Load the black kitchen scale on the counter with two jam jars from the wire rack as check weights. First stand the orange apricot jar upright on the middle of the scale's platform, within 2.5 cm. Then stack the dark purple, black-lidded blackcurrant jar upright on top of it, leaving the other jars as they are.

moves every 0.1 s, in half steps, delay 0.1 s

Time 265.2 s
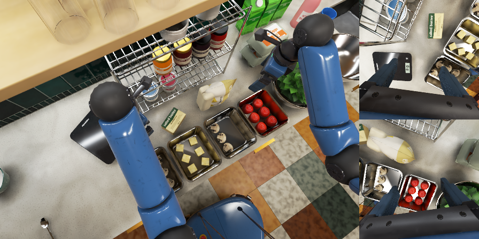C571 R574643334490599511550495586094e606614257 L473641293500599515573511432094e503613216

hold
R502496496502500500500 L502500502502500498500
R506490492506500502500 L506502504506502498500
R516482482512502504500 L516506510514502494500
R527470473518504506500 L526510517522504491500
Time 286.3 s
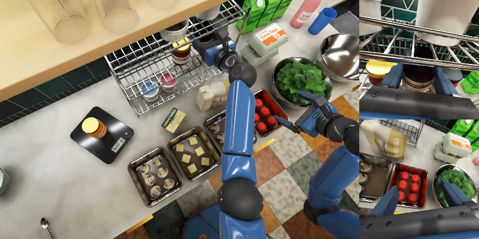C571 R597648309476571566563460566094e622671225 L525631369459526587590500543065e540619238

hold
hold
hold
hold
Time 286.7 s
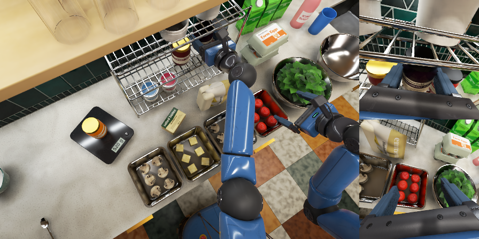C571 R597648309476571566563460566094e622671225 L525631369459526587590500543065e540619238

L502494496
hold
hold
hold
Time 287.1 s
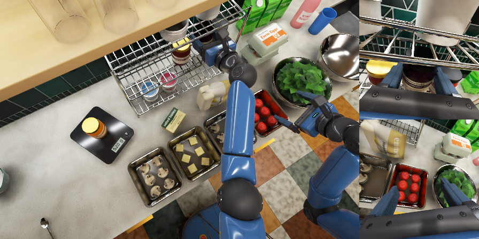C571 R597648309476571566563460566094e622671225 L525630369459526587590500543065e540620238

L504496488
L511496474
L521496451
L528494431
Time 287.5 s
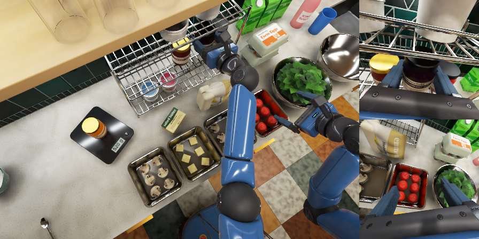C571 R597648309476571566563460567094e622671225 L527630363459526587590500543065e541629234

L524496411
L511496400502496502500
L479500401502494502500
L449502409502492500500
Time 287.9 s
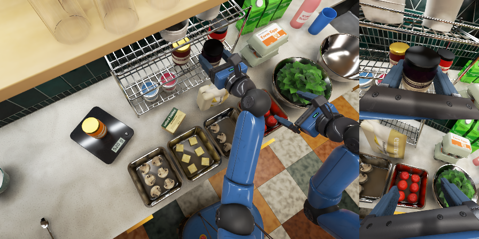C571 R597648309476571566563460566094e622671225 L529630343457526587590500544065e542647220

L424502422500490500500
L412502434500490500500
L404504441502490500500
L401504445502490502500
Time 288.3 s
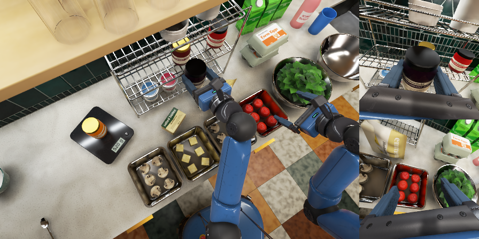C571 R597648309476571566563460567094e622671225 L511632328452526584587499550065e534657210

L401502445500490502500
L403502445500488500500
L403502445502488500500
L405502447500490500500
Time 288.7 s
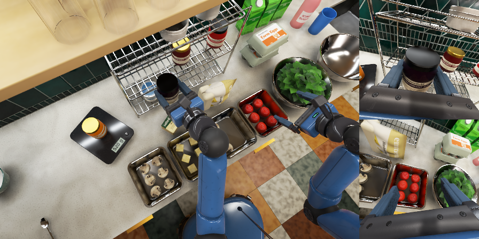C571 R597648309476571566563460566094e622671225 L490633316445526580582500557065e527663203

L405502447500490500500
L403502447502490502500
L403504449502490502500
L403502455500490500500
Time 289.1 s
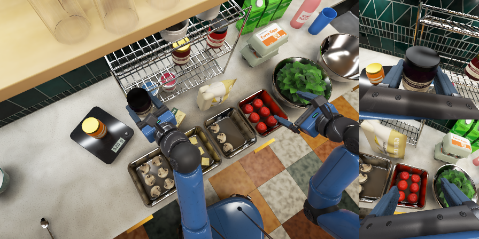C571 R597648309476571566563460566094e622671225 L469634305440525576578500562065e520666197

L401504461500490500500
L399504469500490500500
L408506481500490500500
L422504494502492502500
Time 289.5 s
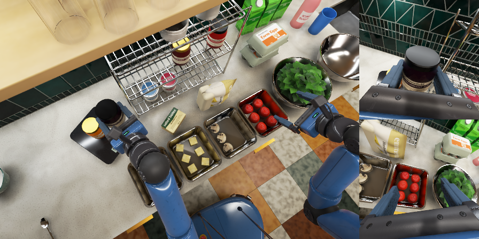C571 R597648309476571566563460566094e622671225 L447636298434526571573500568065e512665196

L446504501
L462500505500496500500
L460504509500496500500
L448512511500496500500
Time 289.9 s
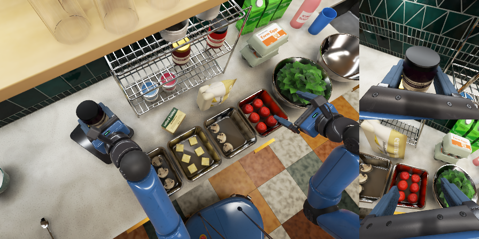C571 R597648309476571566563460566094e622671225 L436638300432526569571500570065e507663198

L440524508502496500500
L444534506502496502500
L462534503
L482530498
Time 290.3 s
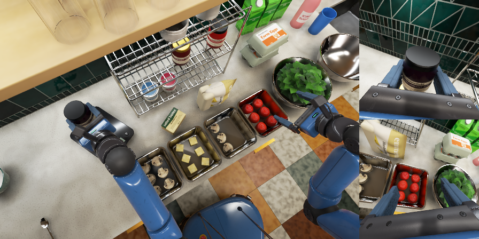C571 R596648309476571566563460566094e622671225 L424645301430525567569500572065e503661199

L492534494500500500500
L492542494
L494540496
L498534496
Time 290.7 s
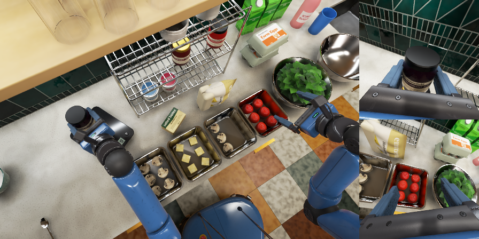C571 R597648309476571566563460566094e622671225 L422654301430526567569500572065e503662196

L500522498
L502512498
L502502498
hold
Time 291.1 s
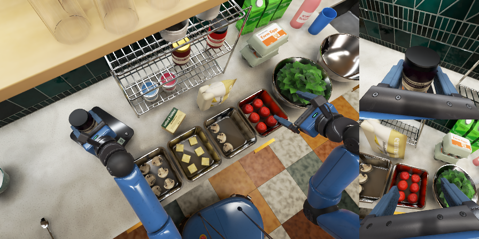C571 R597648309476571566563460566094e622671225 L421658300430526567569500572065e504663195

hold
hold
L500500498500500500517
hold
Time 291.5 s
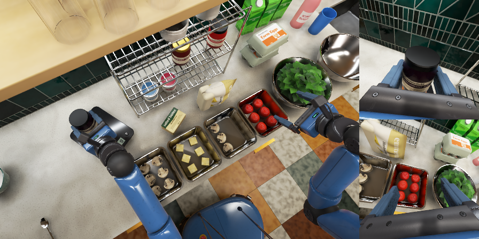C571 R597648309476571566563460566094e622671225 L422658300430526567569500572065e504663195

hold
hold
L500500500
hold
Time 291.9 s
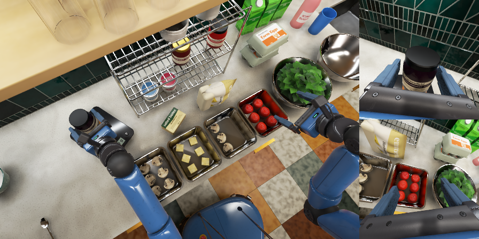C571 R597648309476571566563460566094e622671225 L422658300430526567569500572082e504663195

L502500500500500500512
L508496492
L516490484
L529478473
